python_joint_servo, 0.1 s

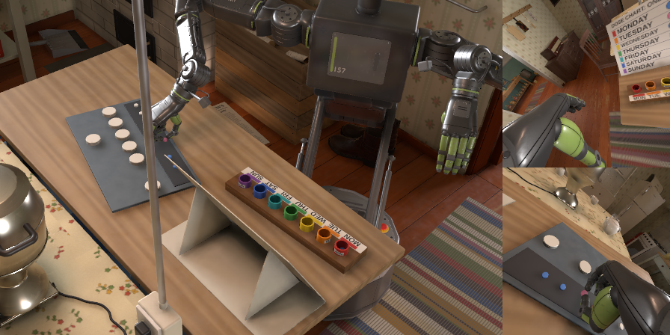R joints 68 103 -88 127 40 -65 88, 333 -507 47, 2 -3 -100, 69 -72 4, 1, tips 17 35 106, 18 57 108, 7 44 65, -10 42 59, -22 41 53. L joints 92 61 -59 120 76 -98 53, 436 246 285, 0 0 -100, -100 0 0, 96, tips 15 12 123, 21 -106 124, 4 -106 125, -13 -107 122, -28 -104 102. Torso joints 338. Base. Camera 1689 77 1262, -72 -17 -67, -26 96 4
right.servo_j([1.182, 1.792, -1.537, 2.220, 0.694, -1.138, 1.540])
right.gripper.move(0.001)
right.move_thumb(0.017, 0.035, 0.106)
right.move_index(0.018, 0.057, 0.108)
right.move_middle(0.007, 0.044, 0.065)
right.move_ring(-0.010, 0.042, 0.059)
right.move_little(-0.022, 0.041, 0.053)
left.servo_j([1.612, 1.066, -1.023, 2.088, 1.334, -1.711, 0.930])
left.gripper.move(0.096)
left.move_thumb(0.015, 0.012, 0.123)
left.move_index(0.021, -0.106, 0.124)
left.move_middle(0.004, -0.106, 0.125)
left.move_ring(-0.013, -0.107, 0.122)
left.move_little(-0.028, -0.104, 0.102)
torso.move(0.338)
base.move(0.000, 0.000, 0.000)

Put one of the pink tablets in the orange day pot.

right.servo_j([1.206, 1.717, -1.465, 2.278, 0.737, -1.273, 1.549])
right.gripper.move(0.000)
right.move_thumb(0.018, 0.038, 0.105)
right.move_index(0.020, 0.054, 0.107)
right.move_middle(0.007, 0.045, 0.065)
right.move_ring(-0.010, 0.041, 0.059)
right.move_little(-0.021, 0.041, 0.053)
left.servo_j([1.611, 1.065, -1.024, 2.086, 1.333, -1.710, 0.930])
